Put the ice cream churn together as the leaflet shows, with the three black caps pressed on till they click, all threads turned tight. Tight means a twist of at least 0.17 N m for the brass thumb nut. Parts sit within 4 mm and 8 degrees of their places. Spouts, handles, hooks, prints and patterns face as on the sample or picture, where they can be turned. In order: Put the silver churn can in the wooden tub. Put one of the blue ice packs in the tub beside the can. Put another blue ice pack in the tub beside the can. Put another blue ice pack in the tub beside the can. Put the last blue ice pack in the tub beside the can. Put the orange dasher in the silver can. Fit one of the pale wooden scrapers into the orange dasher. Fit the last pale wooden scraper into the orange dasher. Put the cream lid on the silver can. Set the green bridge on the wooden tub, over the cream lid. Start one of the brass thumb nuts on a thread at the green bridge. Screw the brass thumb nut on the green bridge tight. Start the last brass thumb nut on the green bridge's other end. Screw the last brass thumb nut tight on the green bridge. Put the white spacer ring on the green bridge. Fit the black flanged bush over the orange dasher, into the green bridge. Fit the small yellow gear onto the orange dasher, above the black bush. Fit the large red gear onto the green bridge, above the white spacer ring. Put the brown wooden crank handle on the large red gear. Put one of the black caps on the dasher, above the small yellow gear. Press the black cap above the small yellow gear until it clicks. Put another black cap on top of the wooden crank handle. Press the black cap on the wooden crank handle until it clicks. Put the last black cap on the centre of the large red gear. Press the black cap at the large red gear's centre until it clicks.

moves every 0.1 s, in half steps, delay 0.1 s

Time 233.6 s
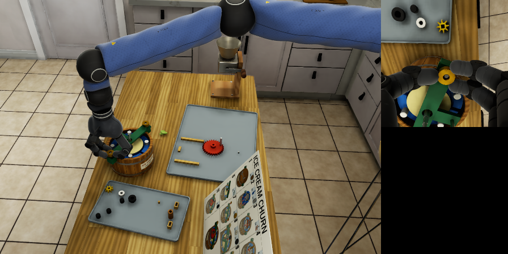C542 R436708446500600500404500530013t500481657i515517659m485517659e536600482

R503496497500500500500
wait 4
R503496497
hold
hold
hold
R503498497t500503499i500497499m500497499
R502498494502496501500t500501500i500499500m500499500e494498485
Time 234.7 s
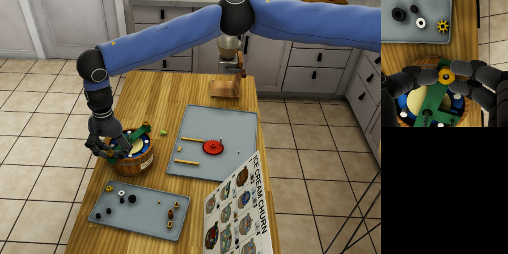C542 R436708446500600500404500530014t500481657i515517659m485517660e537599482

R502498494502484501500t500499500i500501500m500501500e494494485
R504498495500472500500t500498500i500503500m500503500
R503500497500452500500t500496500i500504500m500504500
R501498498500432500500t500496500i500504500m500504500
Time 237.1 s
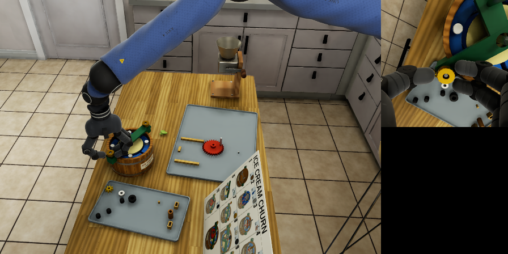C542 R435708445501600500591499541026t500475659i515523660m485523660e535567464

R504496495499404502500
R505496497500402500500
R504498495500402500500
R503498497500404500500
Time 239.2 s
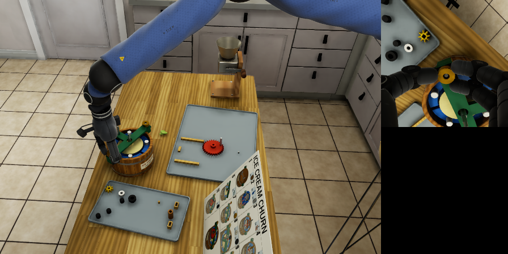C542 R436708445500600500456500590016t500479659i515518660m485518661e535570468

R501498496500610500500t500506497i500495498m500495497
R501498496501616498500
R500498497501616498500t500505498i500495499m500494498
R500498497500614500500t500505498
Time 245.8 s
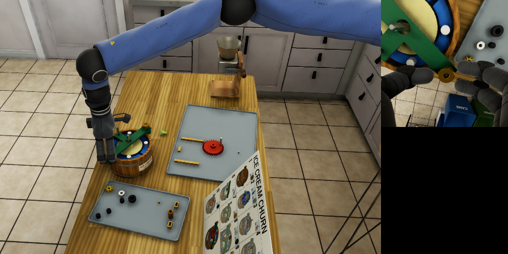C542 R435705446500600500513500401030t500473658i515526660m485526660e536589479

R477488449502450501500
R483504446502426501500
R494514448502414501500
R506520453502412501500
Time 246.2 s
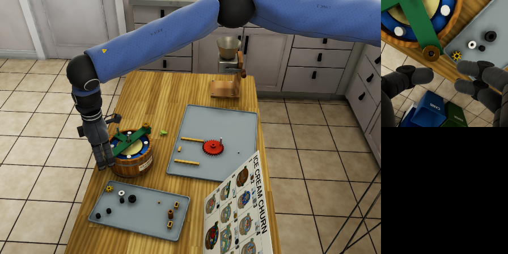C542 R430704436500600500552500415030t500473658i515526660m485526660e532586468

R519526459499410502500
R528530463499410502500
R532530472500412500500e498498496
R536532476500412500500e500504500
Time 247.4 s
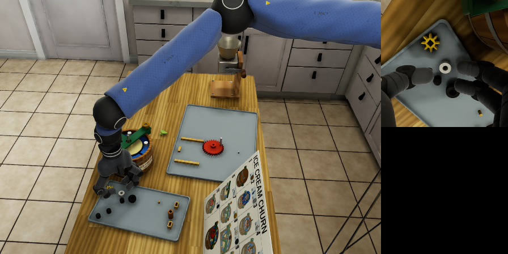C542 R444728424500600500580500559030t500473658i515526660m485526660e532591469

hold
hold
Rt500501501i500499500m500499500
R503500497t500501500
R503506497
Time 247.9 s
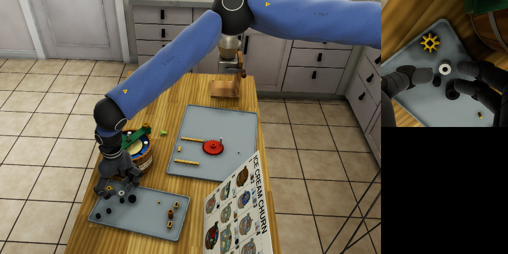C542 R444729424500600499580500560029t500473658i515526660m485526660e532592468

R503508497t500501499i500498499m500498499
R503508497t500500501i500499500m500499500
R503508497
R503510497t500500501
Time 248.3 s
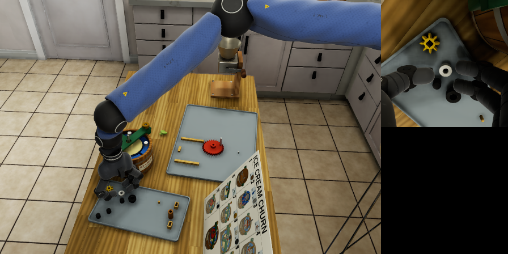C542 R444731424500600499580500560027t500474658i515524660m485524660e532593468

R503510497
R504508498
hold
hold
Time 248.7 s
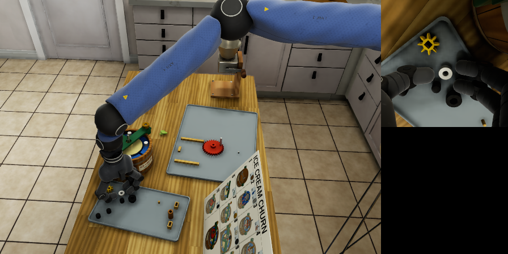C542 R444733424500600499580500560028t500474659i515524660m485524660e532595467

hold
Rt500505499i500495500m500495500
hold
Ri500495500
Rt500503500i500495500m500495500
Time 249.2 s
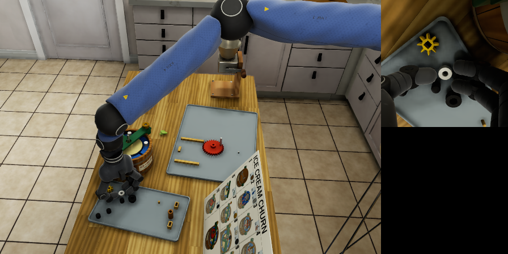C542 R444733424500600499580500560020t500478658i515520660m485520660e532595467

Ri500495500m500495500
Rt500503500i500495500
Rt500504500i500495500m500495500
Rt500504500i500495500m500495500
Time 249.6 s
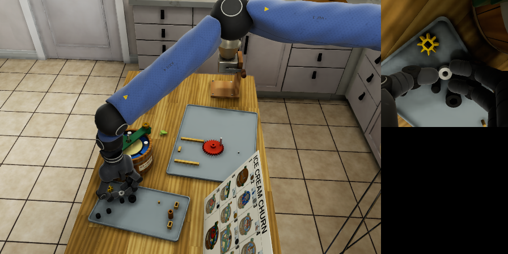C542 R444733424500600499580500560012t500481659i515515660m485516660e532595467

Rt500504500i500495500m500495500
Rt500499500i500495500m500501500
Ri500494500
Rt500502499i500499499m500498499
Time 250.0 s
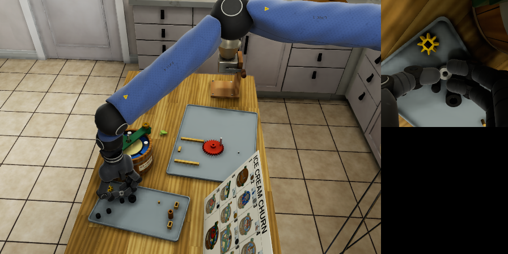C542 R444733424500600499580500560008t500482659i515511661m485514661e532595467

Rt500504498i500498498m500496499
hold
R503490497
R503476497t500503499m500495498
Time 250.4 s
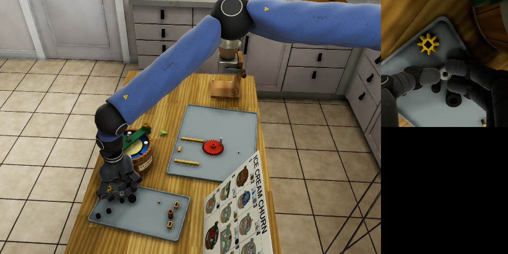C542 R444733424500600499580500560006t500483658i515509659m485514661e532595467

R504452501t500504499
R511424509
R515400523t500505498i500498499m500494497
R521392544
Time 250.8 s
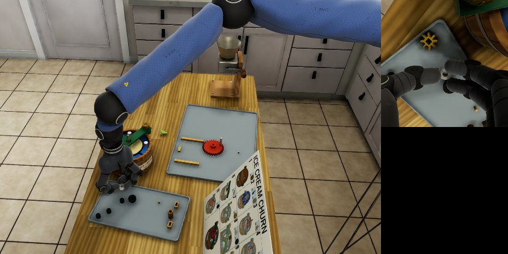C542 R445722426500600500580501560006t500484659i515509659m485514662e533588471

R520396569t500505497m500493496
R511408590t500506497i500497499m500492496
R496424604
R484436612
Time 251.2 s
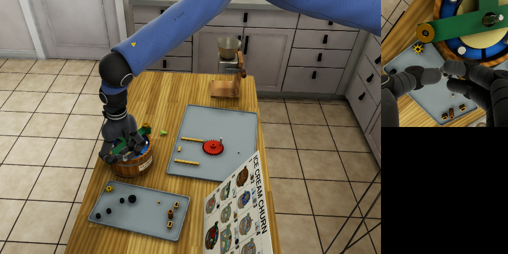C542 R448701441499600499580501560004t500484659i515507658m485514662e539573485

R475450610t500505497i500499500
R472464602t500504498i500501501m500493496
R478484579e501526511
R490502549
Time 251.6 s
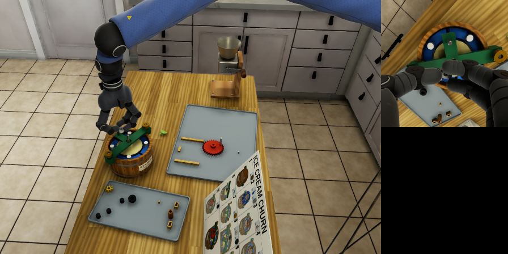C542 R443693464500600499580500560003t500485659i515506658m485514662e543568492

R498512524t500504497
R499506507
R500500500t500504498
R503498497502500501500
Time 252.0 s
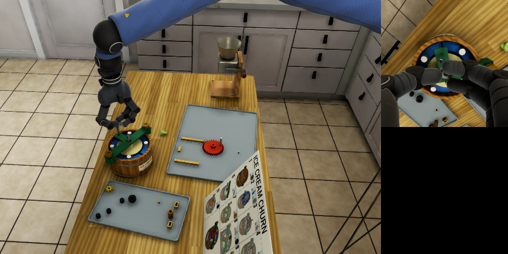C542 R441695470500600499580500560003t500485658i515506658m485514662e544571494

R503498497
hold
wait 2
R500498497498500499500
R496498499491502492500
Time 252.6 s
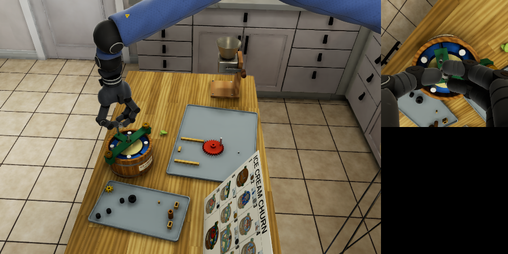C542 R441695470500600500580500560003t500485659i515506658m485514662e544571494

R490500502485502490500
R489502504483500489500
R491502505483500489500
R493502502485500487500
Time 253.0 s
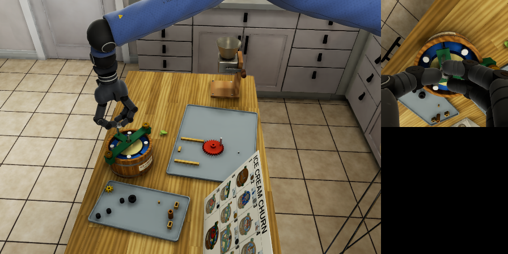C542 R439695470506599491581500559003t500485659i515506658m485514662e541576490

R494502500488500490500
R495502496493500496500
R503506497
R508510499
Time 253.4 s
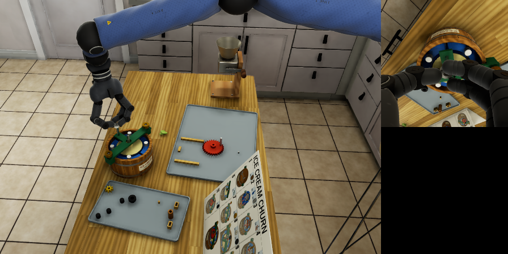C542 R437696471513597481581500559003t500485659i515506658m485514662e536582480

R507510498
R504510498
R503510497
R504510495
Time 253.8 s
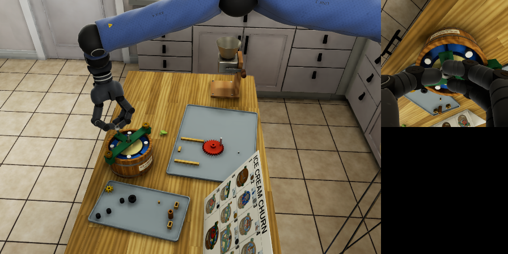C542 R438699471513597481581501559003t500485659i515506658m485514662e536584480

R505510497t500505497i500500501m500491496
R504510498t500506497i500499500
R504510498t500504498i500500501m500492496
R505508497
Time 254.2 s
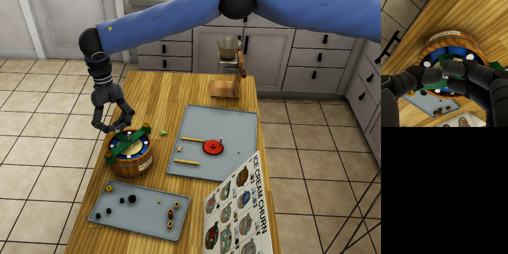C542 R437702471513597481581501559003t500485659i515506658m485515662e536586480

R505510497t500505497i500499500m500491495
R505510497m500492496
R505510497t500504497
R505508497i500500501
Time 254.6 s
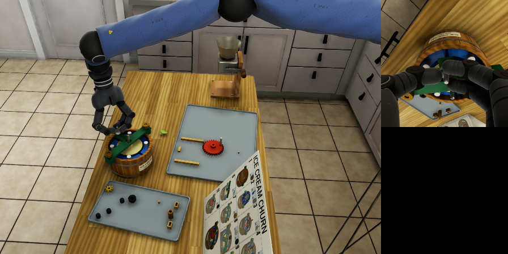C542 R437704471513597481581501559003t500485659i515506658m485515662e536587480

R505508497
R504508498
R504506498
hold
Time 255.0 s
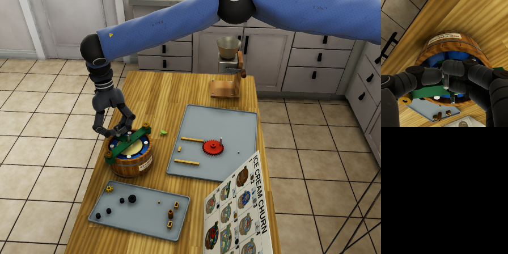C542 R438707471513597481581501559003t500485659i515506658m485514662e536589479

hold
hold
Rt500500499i500506502m500498497
Rt500492500i500516502m500507498
Rt500487500i500519502m500513498
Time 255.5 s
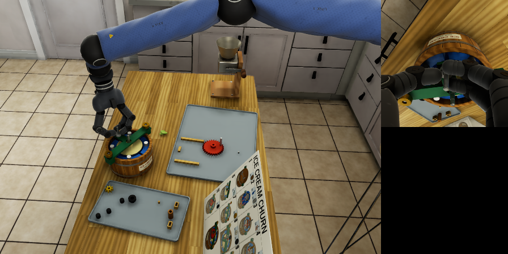C542 R437707471513597481581501559003t500485658i515506658m485515662e536589479

Rt500487501i500521502m500513499
Rt500492500i500512501
R505496497i500505500m500504500
Rm500501500
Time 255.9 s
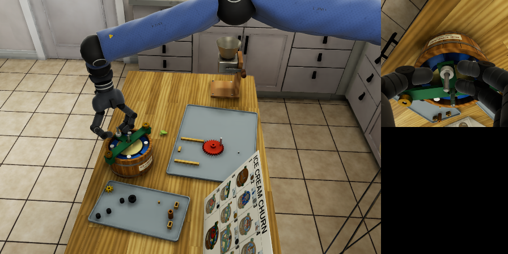C542 R437707471513597481581501559033t500472659i515528660m485528660e536589479

hold
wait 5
R505492497
R505476497
R505458497
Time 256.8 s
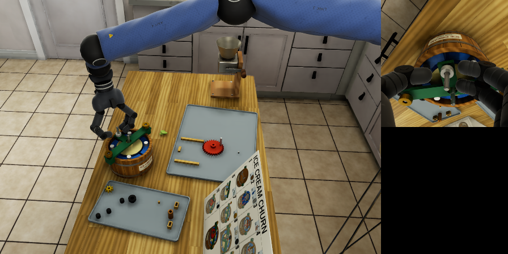C542 R437706471513597481581501559034t500471659i515528660m485528660e536589479

R508444491
R514442478501498498500
R524458444503494500500
R533480408505486504500
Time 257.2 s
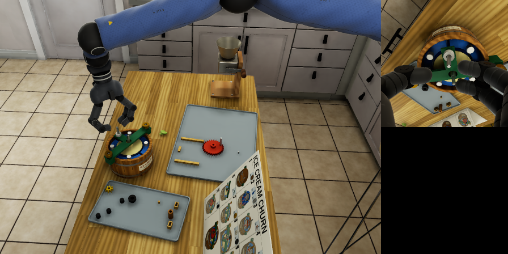C542 R438695468513598482580500560034t500471659i515528660m485528660e537581481

R541502380508476506500
R544516370511468509500
R544530364511464509500
R541540370509464511500
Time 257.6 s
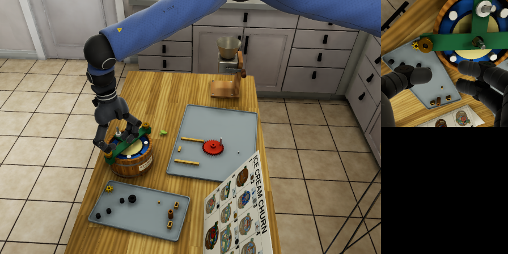C542 R446697443510599491567500574034t500471659i515528660m485528660e538574483

R538562380508464512500
R534584403507466514500
R525598433505472512500
R515596463504482508500
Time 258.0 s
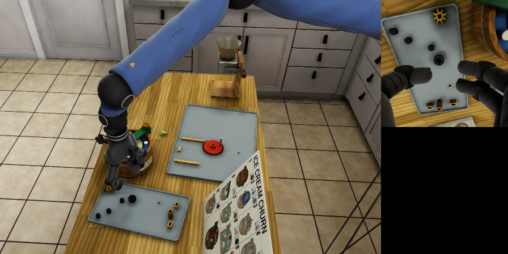C542 R453712421503600499546500589034t500471659i515528660m485528660e536577476

R507574482500490506500
R504548493
R501520498
R504504498500500500500
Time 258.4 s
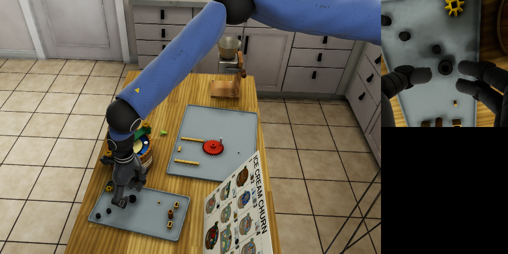C542 R454727418500600500540500592034t500471659i515528660m485528660e534586472

hold
hold
R503508497
R503516497
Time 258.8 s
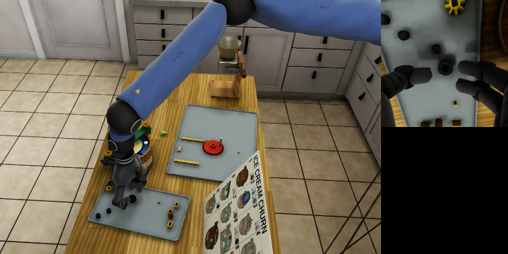C542 R454727417500600500540500592034t500471659i515528660m485528660e534586472

R504516498
R501510498
R501510498
R503510497
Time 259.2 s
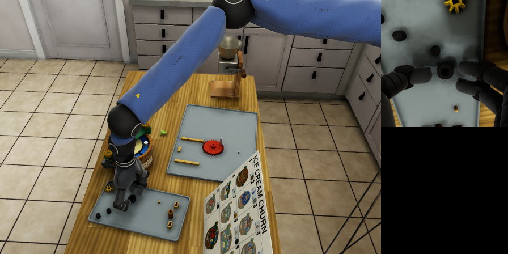C542 R454731417500600500540500592034t500471659i515528660m485528660e533589472

hold
hold
R501498498
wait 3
Rt500506500i500495500m500495500
hold
